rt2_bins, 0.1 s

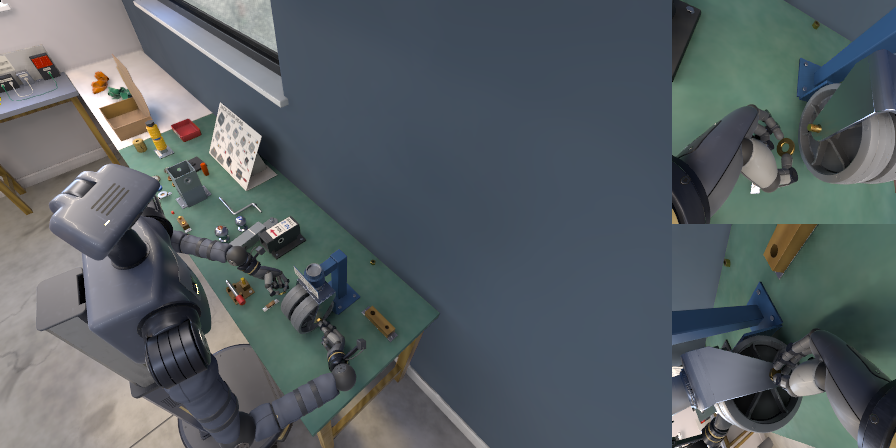R 423 -147 80, -18 98 -1, 56 10 -82, 2, tips 15 38 125, 24 56 126, 7 55 126, -10 40 66, -22 39 59. L 354 42 63, 1 -87 -50, -78 -32 54, 14, tips 17 -26 106, 17 -66 108, 6 -44 67, -10 -42 60, -22 -40 54. Base. Camera 235 -603 1178, 32 57 -76, 86 -50 -2

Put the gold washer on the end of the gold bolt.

0 128 128 128 128 128 128 245 128 128 128 128 128 128 128 128 128 128 128 128 128 128 128 132 129 129 112 133 136 225 128 128 128 128 128 128 128 128 128 128 128 128 128 128 128 128 128 128
